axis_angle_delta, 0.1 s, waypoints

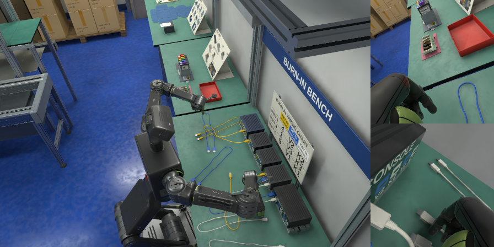R 448 -332 19, 10 -3 -99, -24 -97 1, 17, tips 16 24 125, 15 69 125, 6 44 74, -10 41 66, -21 40 59. L 430 402 172, 17 1 -99, 0 -100 -1, 11, tips 15 -28 125, 15 -66 125, 6 -43 74, -10 -40 66, -21 -39 60. Base. Camera -103 -942 1498, 21 68 -70, 93 -36 -8

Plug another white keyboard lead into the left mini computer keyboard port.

right position: -0.1 0.1 -0.3; rotation: 0.16 0.48 0.87 0.5; gripper: 1.7; thumb: 0.0 0.0 0.0; index: 0.0 0.0 0.0; middle: 0.0 0.0 -0.1; ring: 0.0 0.0 0.0; little: 0.0 0.0 0.0
left position: 0.0 0.0 -0.1; gripper: 1.1; thumb: 0.0 0.1 -0.1; index: 0.0 0.0 0.0; middle: 0.0 0.0 0.0; ring: 0.0 0.0 -0.1; little: 0.0 0.0 0.0
base: 0.0 0.0 0.0
